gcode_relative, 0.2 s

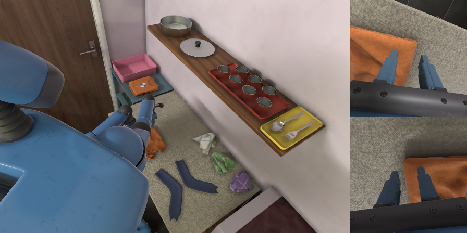R 681 -93 68, 4 -3 -100, -58 -81 0, 34. L 564 -6 68, 7 -5 -100, 59 81 0, 40. Base. Camera -162 -392 1147, 66 10 -75, 24 -97 7

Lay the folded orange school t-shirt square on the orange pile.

G4 P0
